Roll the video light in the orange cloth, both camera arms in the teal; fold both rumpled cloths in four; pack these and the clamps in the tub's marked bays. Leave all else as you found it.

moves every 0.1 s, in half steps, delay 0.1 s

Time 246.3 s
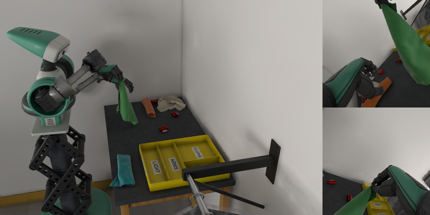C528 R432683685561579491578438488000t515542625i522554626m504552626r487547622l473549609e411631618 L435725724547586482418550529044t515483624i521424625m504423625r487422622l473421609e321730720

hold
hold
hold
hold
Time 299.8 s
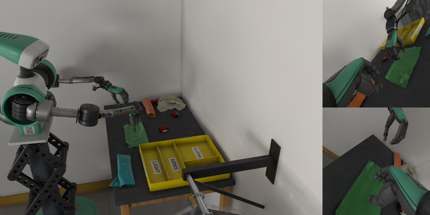C528 R449755659500600502479498598050t515514624i521579625m504579625r488580622l472582609e406684574 L428736702534593485415538538028t515475624i521432626m504432626r488431622l473429609e308702731

hold
hold
R501512502
R505522504
R505530506500498500500
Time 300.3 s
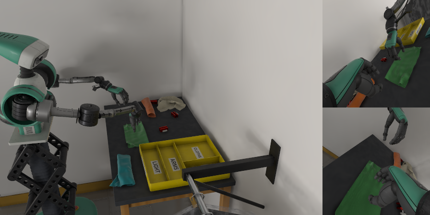C528 R450755659500600502480498598050t515514624i521579625m504579625r488580622l472582609e405685575 L428736702534593485415537538028t515475624i521432626m504432626r488431622l473429609e308702730

R505528506499498498500
R502530506
R505528506
R506530508497498500500
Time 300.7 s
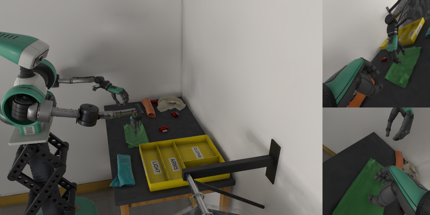C528 R451761660500600502479498598050t515514624i521579625m504579625r488580622l472582609e402688581 L428736702534593485415537538028t515475624i521432626m504432626r488431622l473429609e309702731

R505526506
R498516504
R500506500
hold
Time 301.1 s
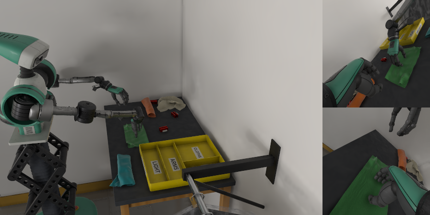C528 R451767662500600501478499597050t515514624i521579625m504579625r488580622l472582609e396690593 L428736702534593485415537538028t515475624i521432626m504432626r488431622l473429609e309702731

hold
hold
R501500502
R500502500
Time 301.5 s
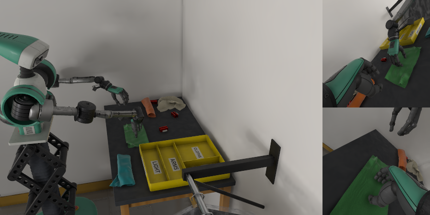C528 R451767661500600501478499597050t515514624i521579625m504579625r488580622l472582609e396691593 L428736702534593485415537538028t515475624i521432626m504432626r488431622l473429609e309702731

R497506500
hold
R497504500
Rm500501500
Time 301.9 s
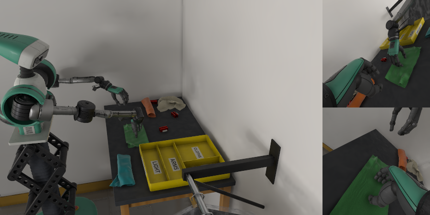C528 R451767661500600501478499597050t515514624i521579625m504579625r488580622l472582609e395691595 L428736702534593485415537538028t515475624i521432626m504432626r488431622l473429609e309702731

hold
Rt501501500
hold
R499504498t501503500i500498500m500498500r500497500l500498500
R499504498501500502500t501505500i500495500m500496500r500495500l500496500
R499506498r500495500
R499506498503500500500t501505500i500496500m500496500r500494500l500496500
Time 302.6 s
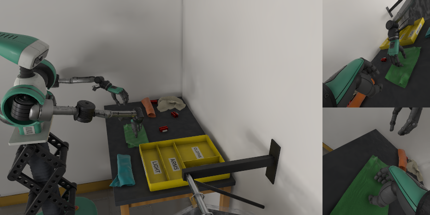C528 R451767662500600501478500597049t514515624i521578625m504578625r488578622l472581609e395691595 L428736702534593485415537538028t515475624i521432626m504432626r488431622l473429609e309702731

Ri500496500m500496500r500494500l500496500
Ri500496500m500496500r500494500l500496500
Rt500505500i500496500m500496500r500494500l500496500
Ri500496500m500496500r500494500l500496500
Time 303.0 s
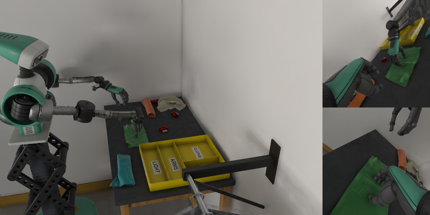C528 R451767661500600501478499597040t515517624i521572625m504572625r488570622l472575609e395691595 L427736702534593485415538538028t515475624i521432626m504432626r488431622l473429609e309702731

Rt500505500i500496500m500496500r500494500l500495500
Rt500505500i500496500m500496500r500494500l500495500
Rt501506500i500496500m500496500r500494500l500495500
Ri500496500m500496500r500494500l500494500
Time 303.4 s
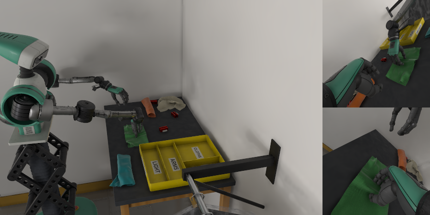C528 R451767661500600501478499597033t514519624i521567625m504567625r488562622l472569609e395691595 L427736702534593485415538538028t515475624i521432626m504432626r488431622l473429609e309702731

Rt501506500i500496500m500496500r500494500l500494500
Rt500506500i500495500m500496500r500494500l501494500
R497506500t500507500i500495500m500496500r500494499l501494500
Rt500507500i500495500m500496500r500494499l500494500
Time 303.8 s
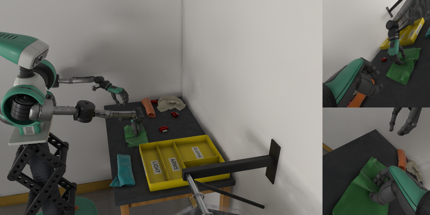C528 R451767661500600501478499597024t515523625i521562625m504562625r488555622l472561610e395691595 L427736702534593485415538538028t515475624i521432626m504432626r488431622l473429609e309702731

Rt501507500i500495500m500496500r500495500l500494500
Rt501508500i500495500m500496500r500496500l500494500
Rt501508500i500494500m500495500l500494500
Rt500504499i500494500m500495500l500495499
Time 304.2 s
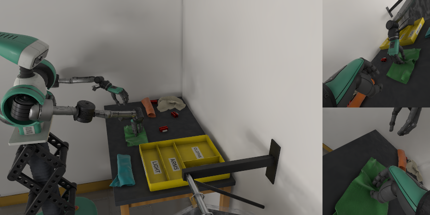C528 R451767661500600501478499597014t515528625i521557626m504557625r488548622l472554610e395691595 L427736702534593485415538538028t515475624i521432626m504432626r488431622l473429609e309702731

R497506500i500494499m500495500
Ri500494498m500495500
Ri500495499m500495500
Rm500495500
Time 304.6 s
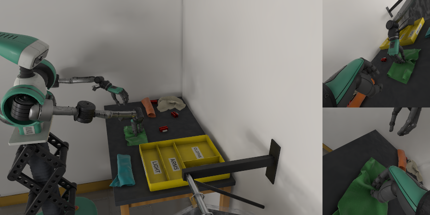C528 R451767662500600502478498597006t514530625i521550625m504551625r488547621l472549609e396691593 L427736702534593485415538538028t515475624i521432626m504432626r488431622l473429609e309702731

Rt501511498m500499499
Rt502519495i499494497m500498498
Rt503524493i499491496m501497498
R499506498
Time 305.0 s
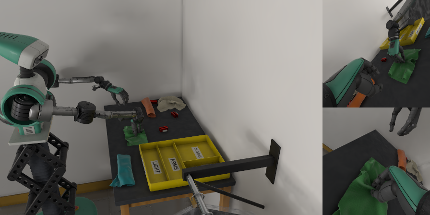C528 R451767662500600502478498597003t514531625i521549625m504549625r488547621l472549609e396691593 L427736702534593485415538538028t515475624i521432626m504432626r488431622l473429609e309702731

hold
Rt502521493i498489496m500495497
Rm500494497
R499502498
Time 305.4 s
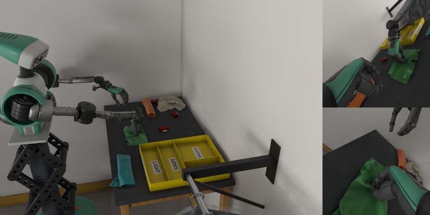C528 R451767661500600502478498597001t515533625i522550625m505550625r488547622l472549609e397691592 L427736702534593485415537538028t515475624i521432626m504432626r488431622l473429609e309702731

R499494498501500502500t502522492
R499484498
R499474498503502500500i499489495
R499468498503502500500
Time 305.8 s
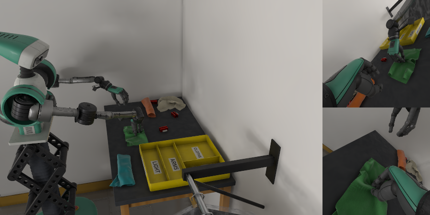C528 R451766661500600502478498597001t514533625i521549625m504550625r488547622l472549609e399691589 L428736702534593485415537538028t515475624i521432626m504432626r488431622l473429609e308702731

R499464498504502502500
R500464500
R500466500t502521493
R500470500503500500500
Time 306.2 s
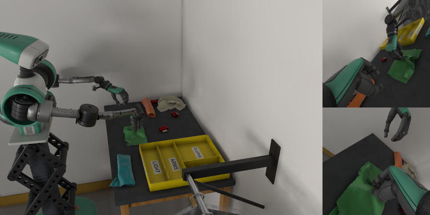C528 R451759661499600504479496598001t515534624i522549625m504550626r488547622l472549609e403688581 L428736702534593485415537538028t515475624i521432626m504432626r488431622l473429609e309702731

R500478500
R500486500501500502500
hold
hold
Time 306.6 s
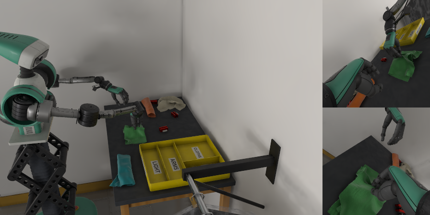C528 R451755661499600505479495598001t515534625i522550625m504550626r488547622l472549609e404687578 L428736702534593485415537538028t515475624i521432626m504432626r488431622l473429609e309702731

hold
hold
hold
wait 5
R499484498502502499500
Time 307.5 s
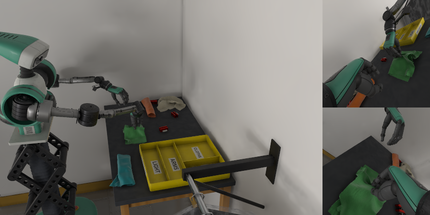C528 R451754662498600505479495598001t515534625i522550625m504550626r488547622l472549609e404687578 L428736702534593485415537538028t515475624i521432626m504432626r488431622l473429609e309702731

R499466498503502500500
R500450497503504500500
R500444497503504500500
R500442497503504500500
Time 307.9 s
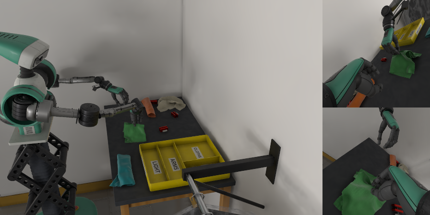C528 R451747661499600507481493598001t515534625i522550625m504550626r488547622l472549609e406684574 L428736702534593485415537538028t515475624i521432626m504432626r488431622l473429609e309702731

R500448497504504502500
R502454496504504502500
R502460496506506501500
R501466494504512499500
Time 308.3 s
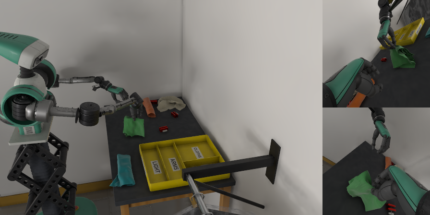C528 R451737661498600509484491598001t515534625i522550625m504550626r488547622l472549609e408680569 L428736702534593485415537538028t515475624i521432626m504432626r488431622l473429609e309702731

R501472494503518500500e505476464
R501474494503524500500
R502476493504526502500
R503478490506526501500
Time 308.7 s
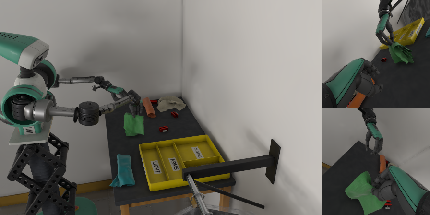C528 R452731660500599512498488599001t515534625i522550625m504550626r488547622l472549609e409676562 L428736702534593485415537538028t515475624i521432626m504432626r488431622l473429609e309702731

R504478489504526499500
R505480486503526500500
R506482488503526500500
R506486485503526500500
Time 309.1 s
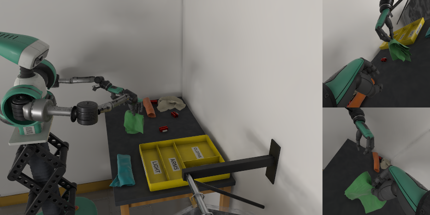C528 R453727657502599514516486598001t514534625i522550625m504550626r488547622l472549609e409671555 L428736702534593485415537538028t515475624i521432626m504432626r488431622l473429609e309702731

R505488486503526500500e499462478
R506490485503524500500
R506492488502522499500
R504498489502518499500
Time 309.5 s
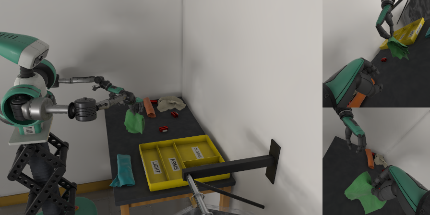C528 R454725655505599516533484593001t514534625i522550625m504550626r488547622l472549609e409664551 L428736702534593485415537538028t515475624i521432626m504432626r488431622l473429609e308702730

R502498493502514499500
hold
R502498499m500493497
hold
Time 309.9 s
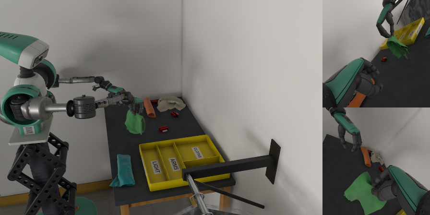C528 R455725654507598516540482590001t514534625i522550625m504550626r487548622l472549609e409661549 L428736702534593485415537538028t515475624i521432626m504432626r488431622l473429609e308702730

hold
hold
hold
hold
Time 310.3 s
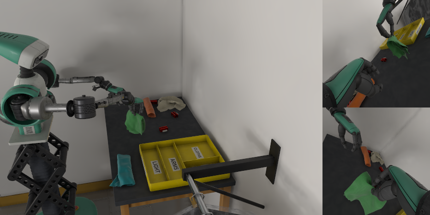C528 R455725654507598516540483590001t514534625i522550625m503550626r487548622l472549609e409661549 L428736702534593485415537538028t515475624i521432626m504432626r488431622l473429609e308702730

hold
hold
hold
R508498497500508500500
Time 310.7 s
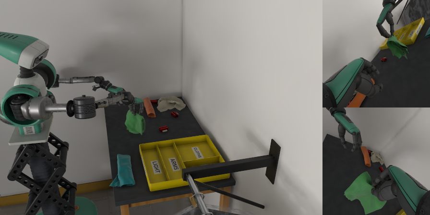C528 R455725654507598516540483590001t514534625i522550625m503550626r487548622l472549609e409661549 L428736702534593485415537538028t515475624i521432626m504432626r488431622l473429609e308702730

R515496494502516499500
R521494492503522498500
R526494491503526498500e499478506
R527494490503528498500e498478504
